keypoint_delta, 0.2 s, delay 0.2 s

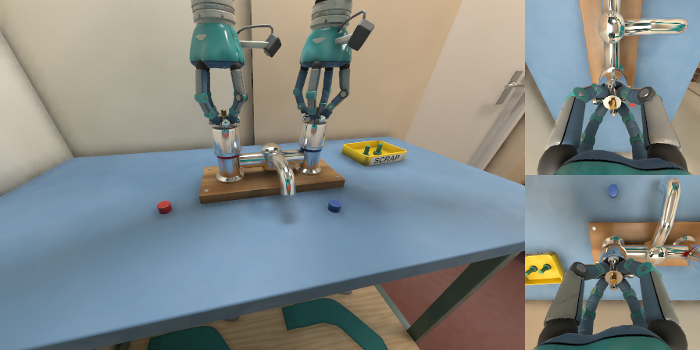R 109 63 364, 1 100 0, -83 1 56, 23, tips 0 -16 123, 18 0 123, 0 20 123, -17 0 124. L -70 65 331, -1 100 0, 82 0 -58, 22, tips 0 17 123, 18 0 123, 0 -18 123, -18 0 123. Base. Camera 213, 0 50 87, 100 0 0

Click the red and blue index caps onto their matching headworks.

R501463496518499487480500514t500487500i511500500m500510500r488500500 L497463498519500486480500512t500512500i511500500m500489500r489500500 B500500500
